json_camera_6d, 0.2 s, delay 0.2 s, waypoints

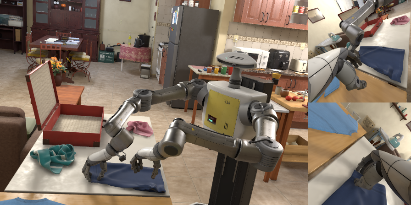R -271 344 1341, -17 90 39, -97 -8 -23, 24, tips 15 31 134, 25 71 135, 6 72 135, -11 70 131. L -30 279 1189, -9 88 47, 81 34 -47, 52, tips 13 -17 134, 25 -85 136, 7 -85 136, -12 -86 132. Base. Camera 762, 11 -95 -29
{"right": {"position": [-0.271, 0.344, 1.341], "rotation": [0.174, 0.418, -0.892, -0.970, -0.081, -0.228], "gripper": 0.024, "thumb": [0.015, 0.031, 0.134], "index": [0.025, 0.071, 0.135], "middle": [0.006, 0.072, 0.135], "ring": [-0.011, 0.070, 0.131]}, "left": {"position": [-0.030, 0.279, 1.189], "rotation": [0.577, -0.340, 0.743, 0.812, 0.339, -0.475], "gripper": 0.052, "thumb": [0.013, -0.017, 0.134], "index": [0.025, -0.085, 0.136], "middle": [0.007, -0.085, 0.136], "ring": [-0.012, -0.086, 0.132]}, "base": [0.000, 0.000, 0.000]}

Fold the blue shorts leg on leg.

{"right": {"position": [-0.271, 0.346, 1.342], "rotation": [0.174, 0.414, -0.893, -0.971, -0.080, -0.226], "gripper": 0.008, "thumb": [0.016, 0.044, 0.131], "index": [0.024, 0.065, 0.133], "middle": [0.006, 0.069, 0.134], "ring": [-0.011, 0.067, 0.131]}, "left": {"position": [-0.030, 0.279, 1.190], "rotation": [0.576, -0.340, 0.743, 0.812, 0.339, -0.475], "gripper": 0.052, "thumb": [0.013, -0.017, 0.134], "index": [0.025, -0.085, 0.136], "middle": [0.007, -0.085, 0.136], "ring": [-0.011, -0.086, 0.132]}, "base": [0.000, 0.000, 0.000]}
